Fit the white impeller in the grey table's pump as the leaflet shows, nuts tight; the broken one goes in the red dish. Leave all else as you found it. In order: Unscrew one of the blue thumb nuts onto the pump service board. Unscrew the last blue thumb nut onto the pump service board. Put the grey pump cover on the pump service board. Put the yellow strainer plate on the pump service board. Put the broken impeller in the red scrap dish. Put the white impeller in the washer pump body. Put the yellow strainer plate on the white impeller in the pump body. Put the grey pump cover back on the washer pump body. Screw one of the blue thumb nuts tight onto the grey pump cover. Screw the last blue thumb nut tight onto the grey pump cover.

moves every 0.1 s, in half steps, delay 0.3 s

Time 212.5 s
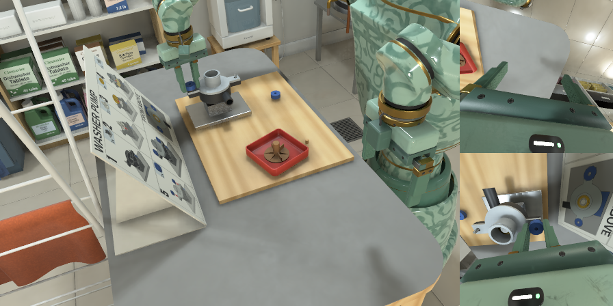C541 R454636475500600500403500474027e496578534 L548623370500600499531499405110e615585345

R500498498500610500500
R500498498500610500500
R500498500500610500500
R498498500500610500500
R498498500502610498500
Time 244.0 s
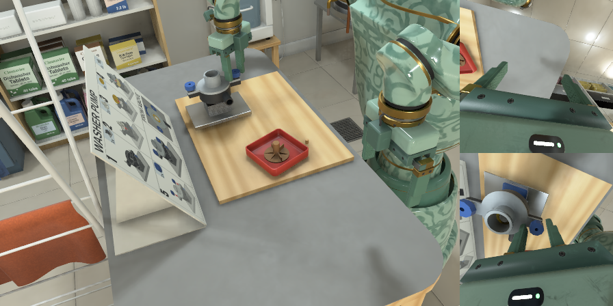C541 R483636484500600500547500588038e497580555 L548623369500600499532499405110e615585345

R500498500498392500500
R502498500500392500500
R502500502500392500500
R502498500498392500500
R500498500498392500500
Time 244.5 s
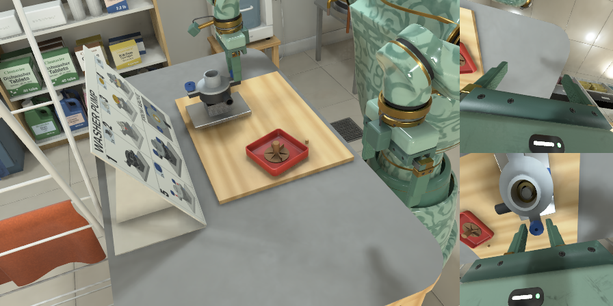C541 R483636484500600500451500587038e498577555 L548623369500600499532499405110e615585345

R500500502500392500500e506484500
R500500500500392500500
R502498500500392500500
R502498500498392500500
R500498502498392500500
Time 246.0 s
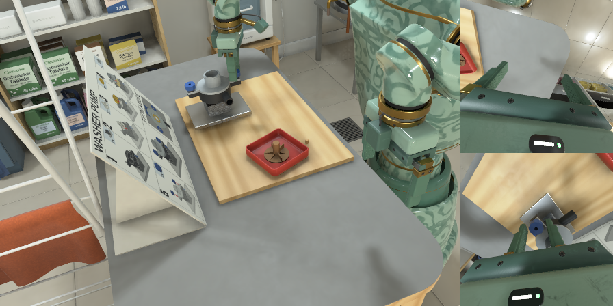C541 R484636484500600500485500401038e500572554 L548623369500600499532500405110e614585345

hold
R500498500500506500500
R500498500500530500500
R500498500500560500500
R500498500500586500500
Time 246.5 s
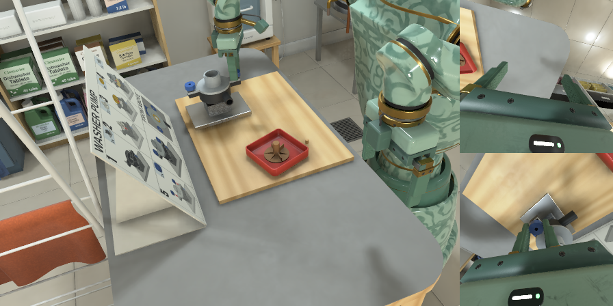C541 R484636484500600500484500401027e500572554 L548623369500600499532499405110e614585345

R500498500500602500500
R500498500500606500500
R500498500502608500500e500498498
R500498500502608500500
R500498500502608500500
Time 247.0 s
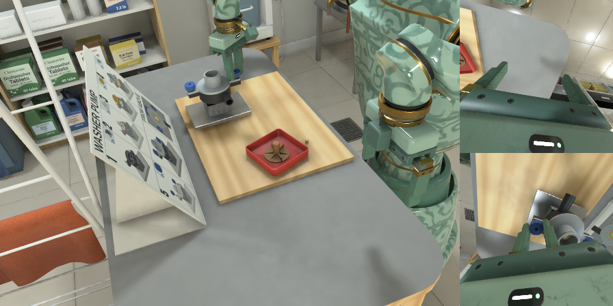C541 R484636484500600500425500434027e499574555 L548623369500600499532499405110e614585345

R500498500500608500500
R500498500500608500500
R500498500500608500500
R500498500500608500500
R500498500502608500500
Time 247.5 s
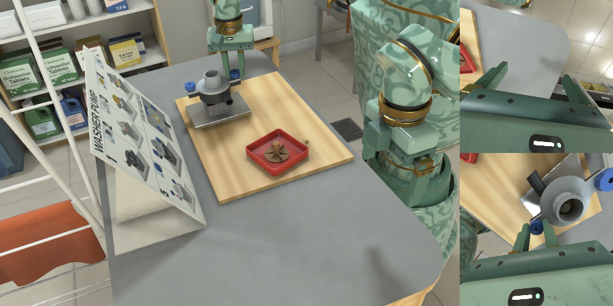C541 R484636484500600500404500528027e499575555 L548623369500600499532499405110e615585345

R500498500502608500500
R500498500500608500500
R498498500500606500500
R498498500500606500500
R498498500502608500500
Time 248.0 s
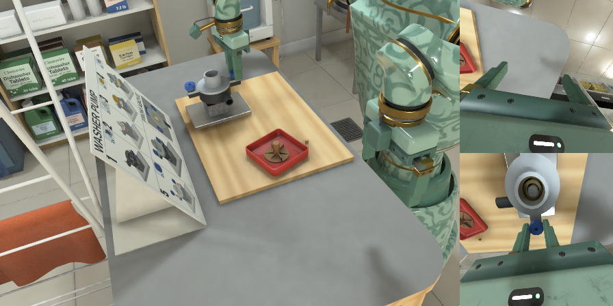C541 R484636484500600500473500596027e498578555 L548623369500600499532500405110e615585345

R498498500502608500500
R500498500502608500500
R500498500502608500500e498504498
R500498500502608500500
R500498500502608500500
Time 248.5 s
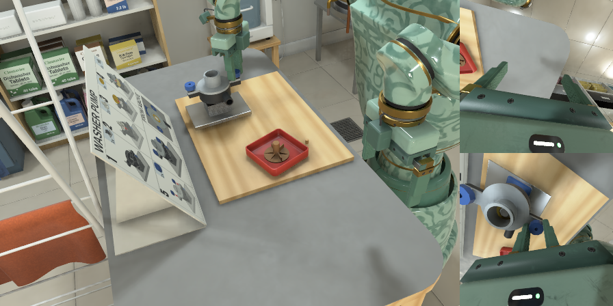C541 R484636484500600499566500575027e497582556 L548623369500600499532500405110e615585345

R500498500502606500500
R500498500500594498500
R500498500500576500500
R500498500500544500500
R500498500500516500500
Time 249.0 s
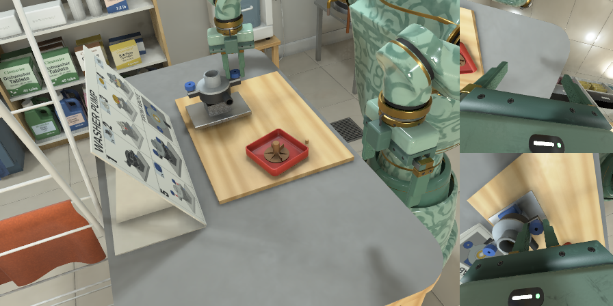C541 R484636484500600500599500486026e496584556 L548623369500600499532500405110e614585345

hold
hold
R500498500500500500512
hold
hold
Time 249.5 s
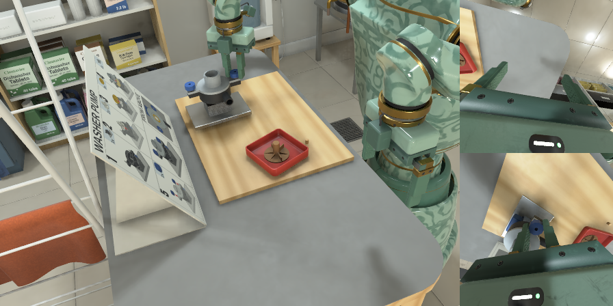C541 R484636484500600500591500459026e496585556 L548623369500600499532500405110e614585345

hold
R502498502500494500500
R502498502500468500500
R500500500500438500500
R500500500500414500500
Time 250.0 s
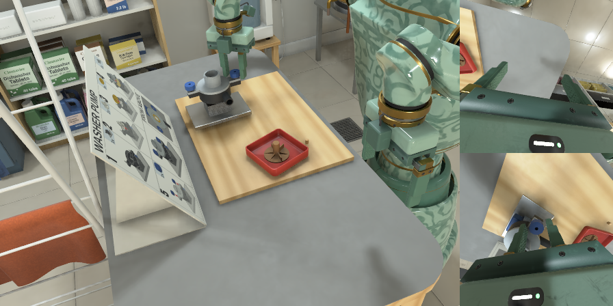C541 R484636484500600500592500460038e496585556 L548623369500600499532499405110e614585345

R502498500500398500500
R502498500500392500500
R502500500500392500500
R500498500498392500500
R500498502500390500500
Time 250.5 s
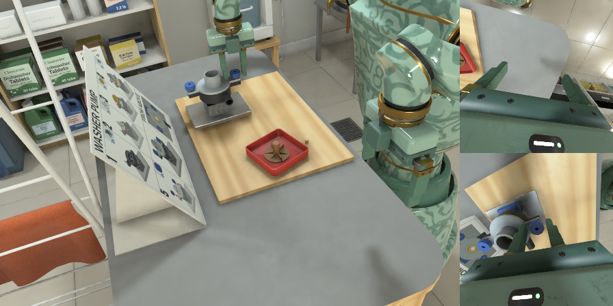C541 R484636484500600500592500538038e497582555 L548623369500600499532499405110e614585345

R500498502500392500500
R502500500500392500500
R502500500498390500500
R500498502498390500500
R500498500500392500500
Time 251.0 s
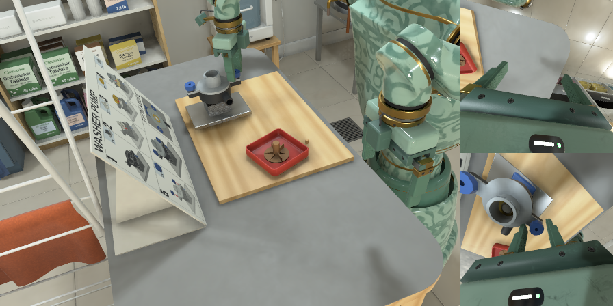C541 R484636484500600500517500599038e498579555 L548623369500600499532499405110e614585345

R500498500500392500500e506482498
R502500500500392500500
R502498500498392500500
R502498500498392500500
R500498502500390500500
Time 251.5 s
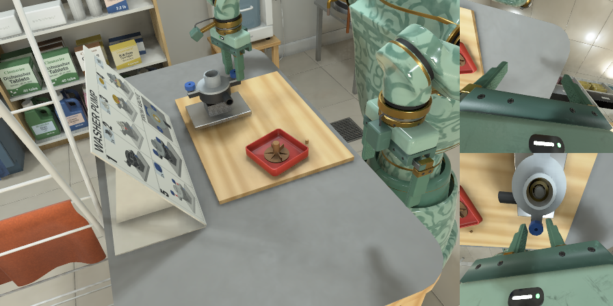C541 R484636484500600500425500566038e499576555 L548623369500600499532500405110e614585345

R500500502500390500500
R500500500500392500500
R502498500500392500500
R502498500498392500500
R502500500498392500500
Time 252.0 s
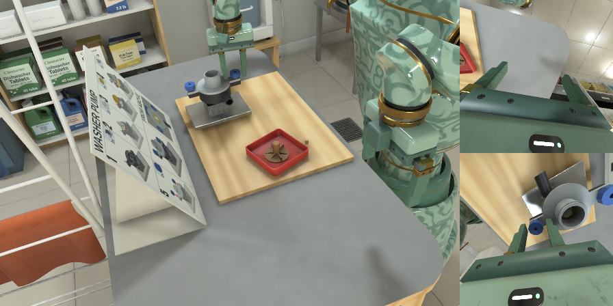C541 R483636484500600500404500471038e499574555 L548623369500600499532499405110e614585345

R500500502500394500500
R500498500500404500500
R500498500500422500500
R502500500500456500500
R502500502500484500500
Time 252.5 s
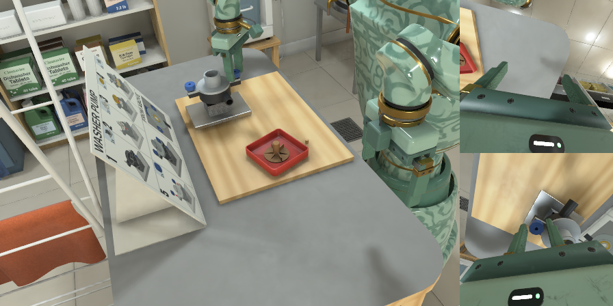C541 R484636484500600500470500405038e500572555 L548623369500600499532500405110e614585345

hold
R500498500500502500462
R500498500
R500498500500500500500
hold
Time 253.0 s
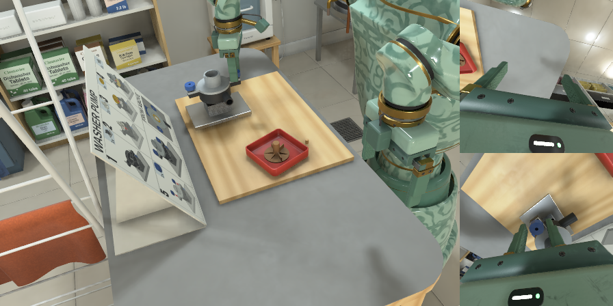C541 R484636484500600500490500401038e500572555 L548623369500600499532499405110e614585345

R502498500500506500500
R502498500500536500500
R502498500500568500500
R500498500502592500500e500498498
R500498500502604500500
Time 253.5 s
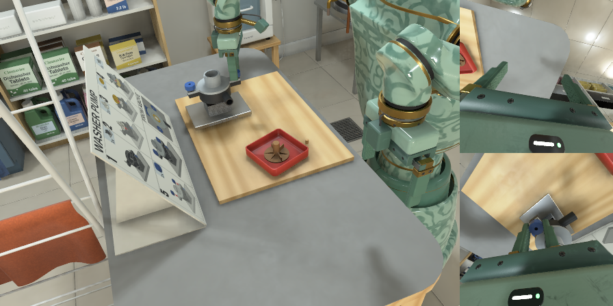C541 R484636484500600500479500402026e500572555 L548623369500600499532499405110e614585345

R500498500502608500500
R500498500500608500500
R500498500500608500500
R500498500500608500500
R500498500500608500500
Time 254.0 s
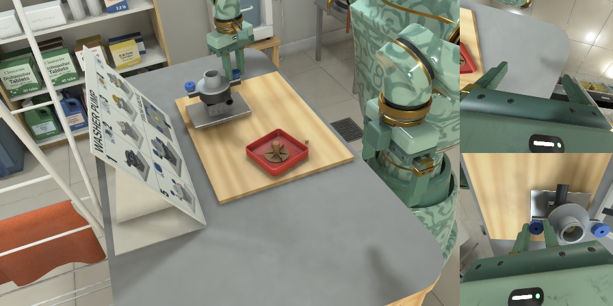C541 R484636484500600500409500459026e499573555 L548623370500600499531499405110e615585345

R500498500500608500500
R500498500500610500500
R498498500500610500500
R498498500500608500500e500500498
R498498500502608500500
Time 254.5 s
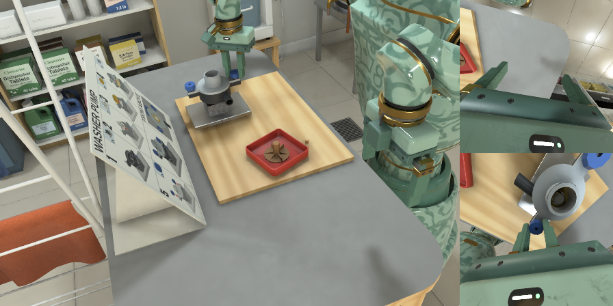C541 R484636484500600500417500556026e499576556 L548623369500600499532500405110e615585345

R498498500502608500500
R498498500500608500500
R498498500500602500500
R498498500502594500500
R498498500502580500500
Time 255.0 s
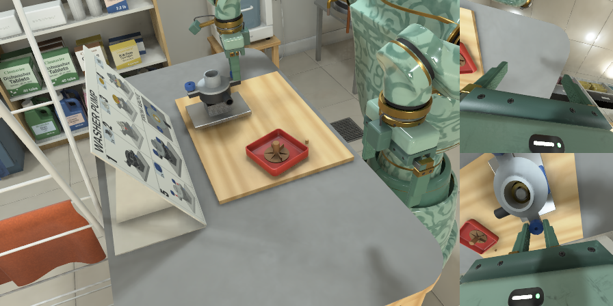C541 R484636484500600500502500600026e498578556 L548623369500600499532500405110e615585345

R498498502502570500500
R498498502502566500500
R498498502502566500500
R498498502500566500500
R498498502500566500500
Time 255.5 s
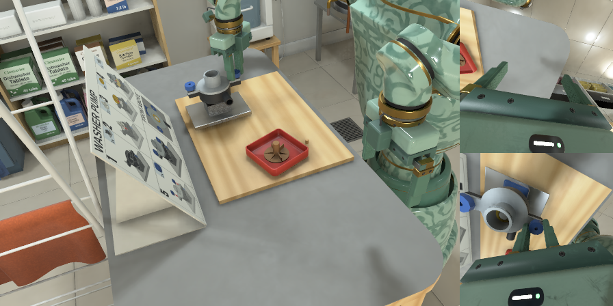C541 R484636484500600500568501573026e497580556 L548623369500600499532500405110e615585345

R498498502502568500500
R500498500500566500500
R500498498500562500500
R500498498500556500500
R500498500500534500500
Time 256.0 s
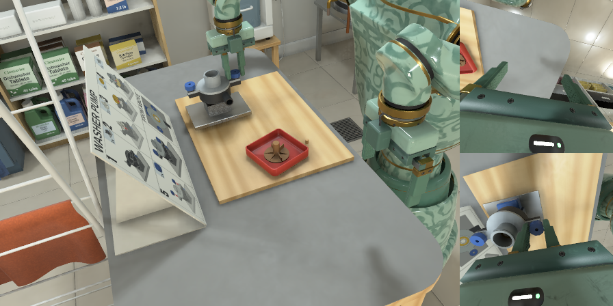C541 R484636484500600500597500522027e497583556 L548623370500600499531499405110e614585345

hold
hold
R500498500500504500500
R500498500500504500513
hold
hold
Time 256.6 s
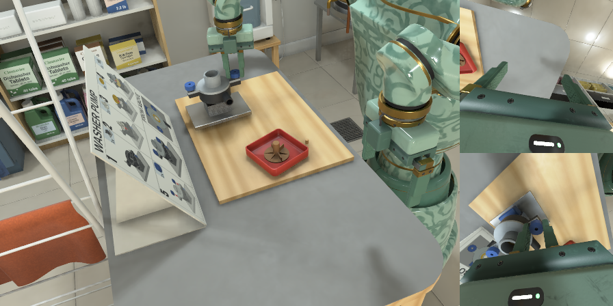C541 R484636484500600500600500498025e496584556 L548623369500600499532499405110e615585345

hold
hold
R500488500
R502472500500500500503
R504448502
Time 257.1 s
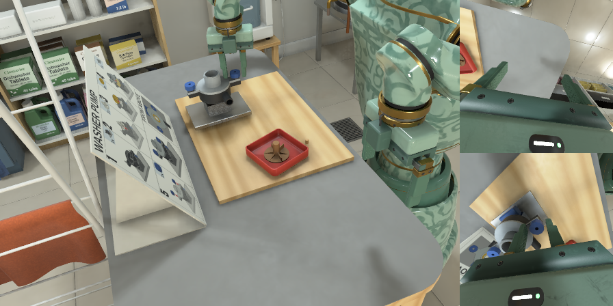C541 R484636484500600500600500496038e496584556 L548623369500600499532499405110e614585345

R510430506500500500525
R527430515
R545440528500500500532
R559454536
R565464538500500500514
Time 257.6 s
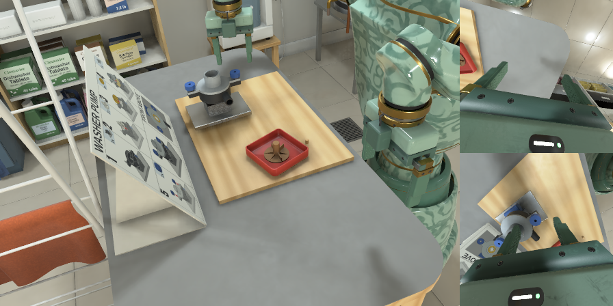C541 R486622486500600500600500496066e499576557 L548623369500600499532500405110e615585345

R551476530
R531486519
R516494511
hold
R502500500
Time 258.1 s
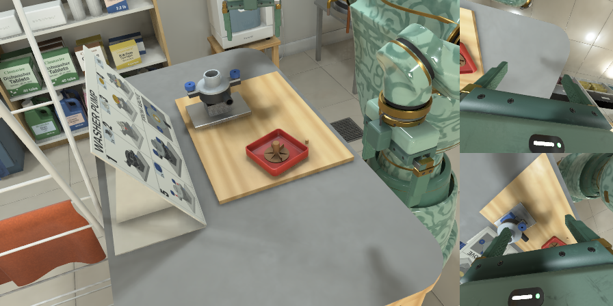C541 R499614494499600499600501496110e503573565 L548623369500600499532500405110e615585345

hold
hold
hold
hold
hold
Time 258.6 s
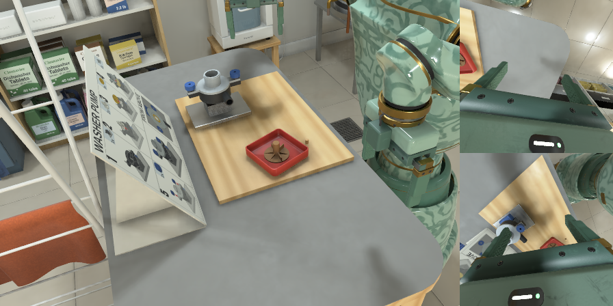C541 R500614494500600500600500496110e503573565 L548623369500600499532500405110e615585345

hold
hold
hold
hold
hold
